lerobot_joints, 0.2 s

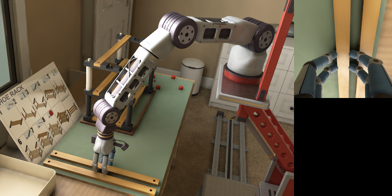R joints -47 78 65 -1 37 -42, 636 496 26, 0 -1 -100, 0 100 -1, 24, tips 19 -20 146, 18 21 146, -18 21 146, -18 -20 146. Torso joints 573. Base. Camera 331 1356 855, 17 -86 -49, -96 -25 11
{"j1.pos": -47.0, "j2.pos": 77.9, "j3.pos": 65.2, "j4.pos": -0.7, "j5.pos": 37.1, "j6.pos": -42.3, "grip.pos": 19, "thumb_x.pos": 18.7, "thumb_y.pos": -19.6, "thumb_z.pos": 146.1, "index_x.pos": 18.4, "index_y.pos": 20.9, "index_z.pos": 145.7, "middle_x.pos": -18.4, "middle_y.pos": 20.6, "middle_z.pos": 146.0, "ring_x.pos": -18.4, "ring_y.pos": -19.9, "ring_z.pos": 146.2, "t1.pos": 573.0, "forward.pos": 0.0, "left.pos": 0.0, "turn_left.pos": 0.0}

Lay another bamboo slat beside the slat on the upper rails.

{"j1.pos": -46.9, "j2.pos": 77.3, "j3.pos": 65.9, "j4.pos": -0.6, "j5.pos": 37.0, "j6.pos": -42.6, "grip.pos": 7, "thumb_x.pos": 18.7, "thumb_y.pos": -2.2, "thumb_z.pos": 139.0, "index_x.pos": 18.4, "index_y.pos": -4.7, "index_z.pos": 134.9, "middle_x.pos": -18.4, "middle_y.pos": -4.8, "middle_z.pos": 135.2, "ring_x.pos": -18.4, "ring_y.pos": 6.6, "ring_z.pos": 134.5, "t1.pos": 573.0, "forward.pos": 0.0, "left.pos": -0.3, "turn_left.pos": 0.0}
